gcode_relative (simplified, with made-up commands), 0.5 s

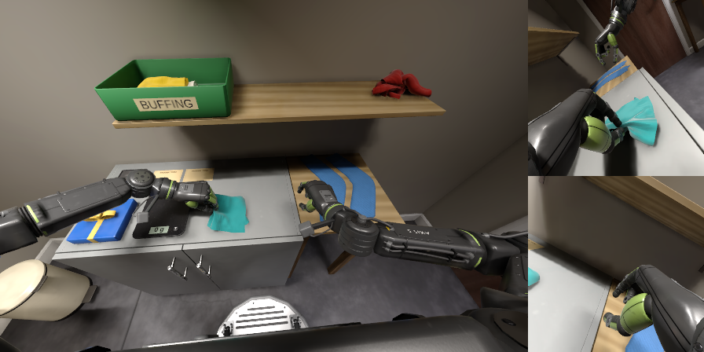R 416 -152 910, 45 22 -86, 89 0 46, 17, tips 15 24 124, 15 69 125, 6 43 74, -10 40 66, -21 39 60. L 432 142 855, 2 -37 -93, -4 93 -37, 0, tips 16 -40 122, 17 -55 123, 7 -45 63, -10 -43 56, -22 -42 51. Base. Camera 100 -6 1379, 67 -5 -74, -8 -100 0

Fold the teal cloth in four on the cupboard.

T1 G91 G1 X0.1 Y0.3 Z0.0
T2 G91 G1 X-0.3 Y12.9 Z-19.2 A-5.7 B-0.3 C-0.1 S0.0
